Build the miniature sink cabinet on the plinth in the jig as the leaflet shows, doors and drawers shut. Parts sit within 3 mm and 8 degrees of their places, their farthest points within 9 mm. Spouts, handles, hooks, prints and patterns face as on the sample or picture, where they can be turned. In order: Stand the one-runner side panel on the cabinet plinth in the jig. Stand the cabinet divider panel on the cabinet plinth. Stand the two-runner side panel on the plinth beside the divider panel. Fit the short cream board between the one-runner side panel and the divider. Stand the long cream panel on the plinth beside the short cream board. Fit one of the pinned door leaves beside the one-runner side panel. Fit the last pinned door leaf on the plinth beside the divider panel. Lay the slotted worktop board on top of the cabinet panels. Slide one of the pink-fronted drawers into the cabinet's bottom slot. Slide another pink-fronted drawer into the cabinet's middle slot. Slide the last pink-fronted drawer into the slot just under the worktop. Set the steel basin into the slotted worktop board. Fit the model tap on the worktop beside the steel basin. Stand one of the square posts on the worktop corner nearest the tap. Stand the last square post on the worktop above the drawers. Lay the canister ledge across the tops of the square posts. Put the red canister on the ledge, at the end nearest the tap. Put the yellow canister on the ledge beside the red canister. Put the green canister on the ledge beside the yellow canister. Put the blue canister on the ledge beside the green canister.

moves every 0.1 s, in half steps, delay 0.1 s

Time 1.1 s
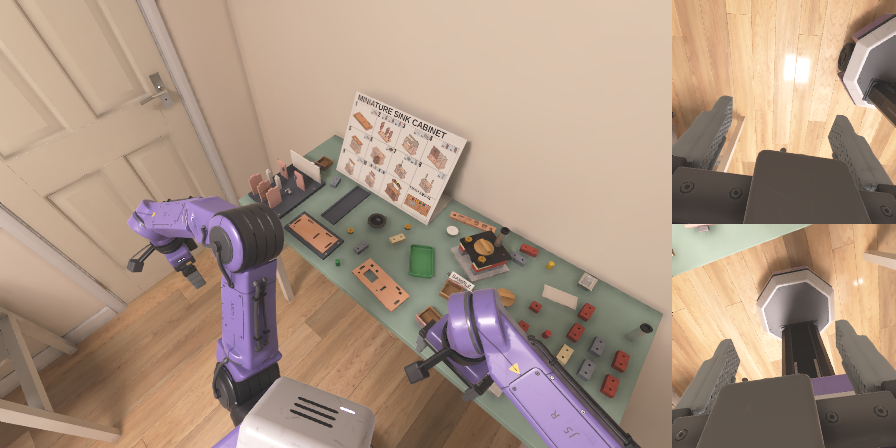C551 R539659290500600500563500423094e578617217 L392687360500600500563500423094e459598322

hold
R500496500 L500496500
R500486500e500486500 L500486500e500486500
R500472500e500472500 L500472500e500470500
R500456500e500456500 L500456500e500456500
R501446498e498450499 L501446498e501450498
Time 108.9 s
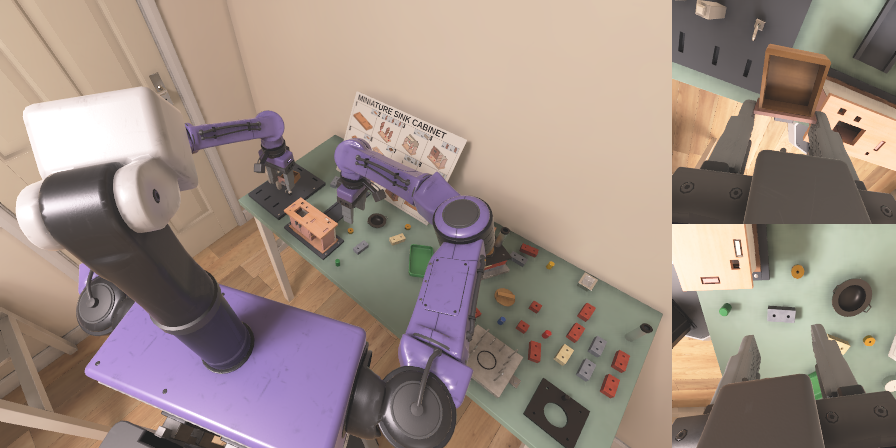C551 R501683402500600500557500582051e547613335 L444684436500600500585500448053e392604378

hold
hold
hold
hold
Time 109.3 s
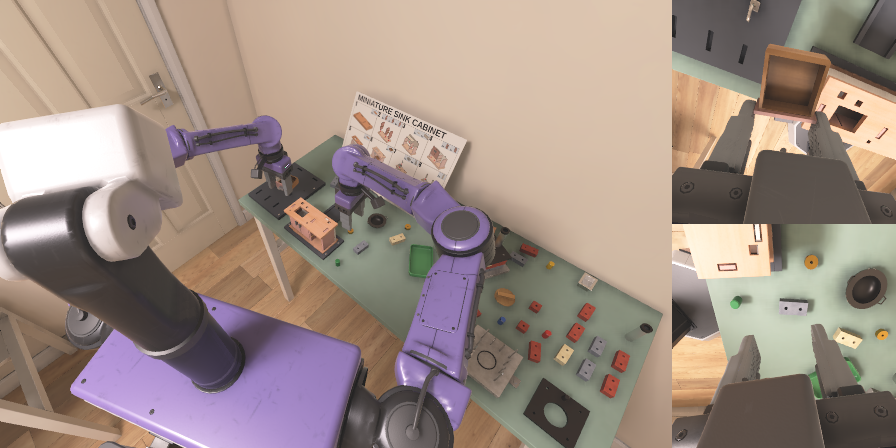C551 R500683399500600500557500582051e545613329 L444684433500600500585500447053e391604372

hold
hold
hold
hold
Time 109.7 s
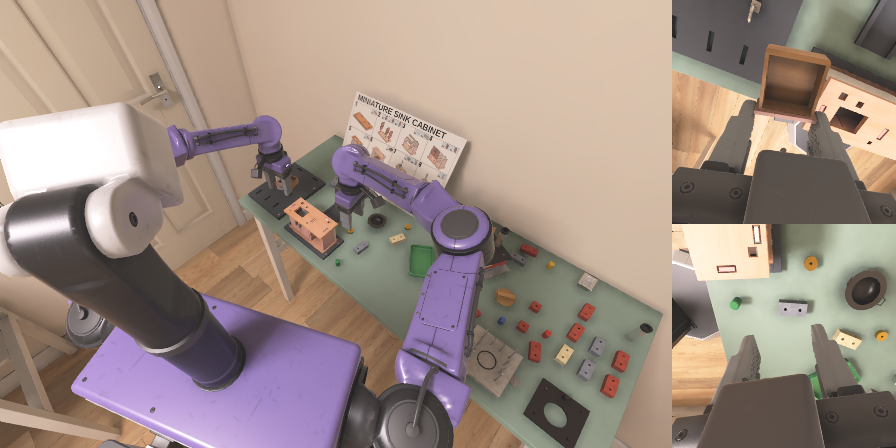C551 R500683398500600500557500582051e545613329 L444684432500600500585500447053e391604373

hold
hold
hold
L500488496
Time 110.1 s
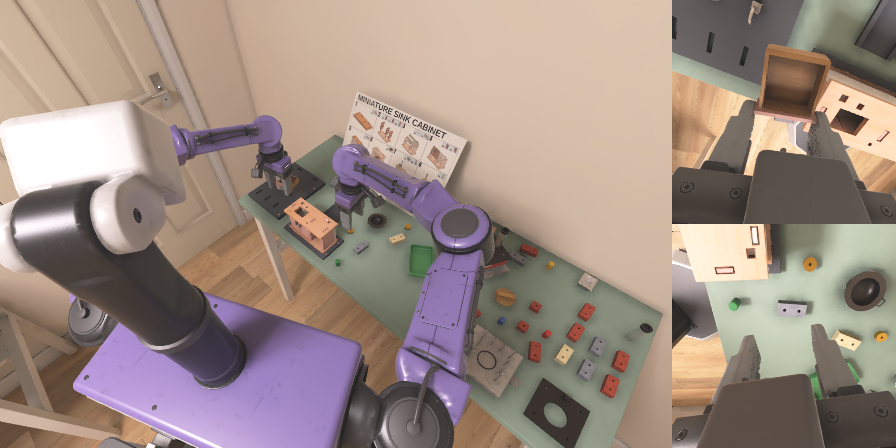C551 R500684399500600500557500582051e545613329 L444684433500600500585500448053e391605372

L501478492
L505474478500502500500
L509478460500504500500
L515490432500508500500
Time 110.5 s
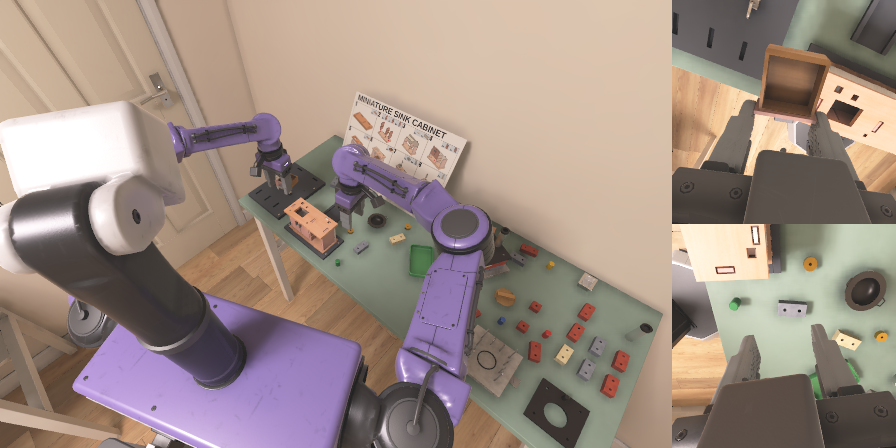C551 R500684399500600500557500582051e545613329 L444681430500600500585500447053e390602372

L520500410500510500500e470474485
L525510393498512499500
L526512387498512499500
L526516385497512501500
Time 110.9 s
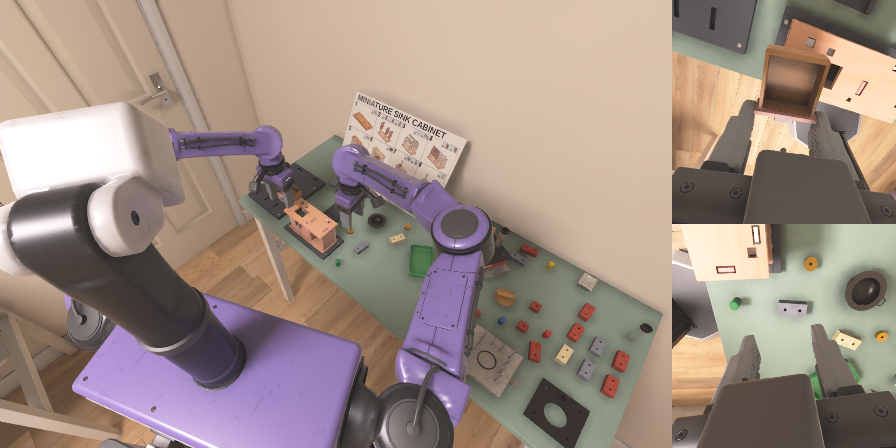C551 R500683399500600500557500582051e545613329 L448681414500600501581500442053e384597369

L526520387499512502500e491482490
L526534391499512502500
L522550400498512499500
L518572418498510499500
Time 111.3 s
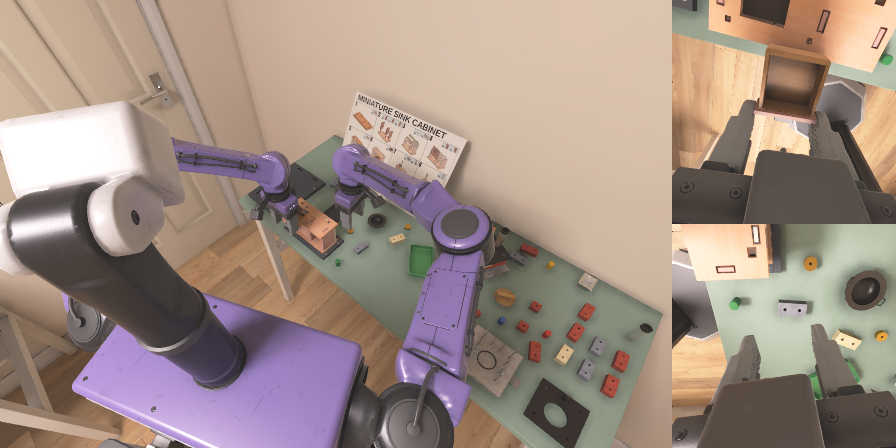C551 R500683399500600500557500582051e545613329 L453686393499600501576501435053e383593366

L514588438498508499500e527528518
L511596461e531540524
L506592481e529544524
L508572501e529538519
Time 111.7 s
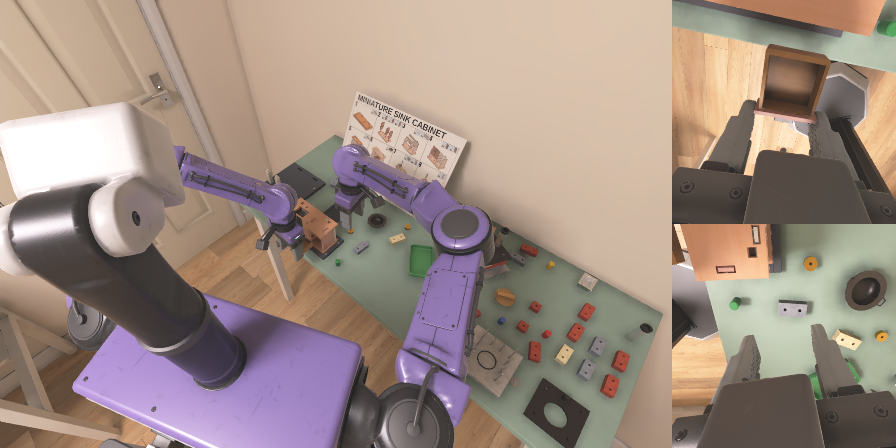C551 R500683399500600500557500582051e545613329 L455702383499600500573500432053e388597369

L512552512e524532515
L516532518
L517522516
hold
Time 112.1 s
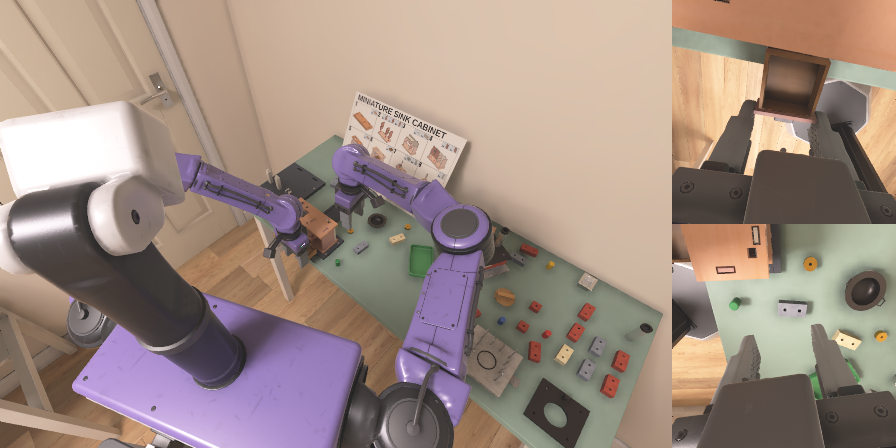C551 R500683399500600500557500582051e545613329 L457711385500600500573500432053e393603372

L505504504
hold
hold
hold
